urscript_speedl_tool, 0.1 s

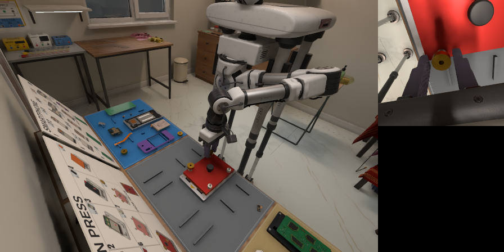R 116 495 486, 1 100 0, -72 1 -70, 33. Base. Camera 556, 4 61 79, 100 -7 0

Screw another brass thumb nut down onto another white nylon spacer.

speedl(in_tool([-0.006, 0.002, -0.007, 0.01, -0.06, -0.48]), a=5)
rq_move(212)
set_base([0.000, 0.000, 0.00])
